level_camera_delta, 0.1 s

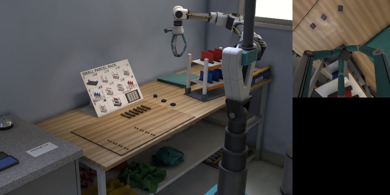R 210 646 2513, 0 100 0, 41 0 91, 18, tips 0 -6 199, 18 10 199, -17 10 199. Base. Camera 945, 0 36 93, 100 0 0

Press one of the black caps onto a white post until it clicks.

R530460519500505500485t500504499i490496497m509496497 B500500500
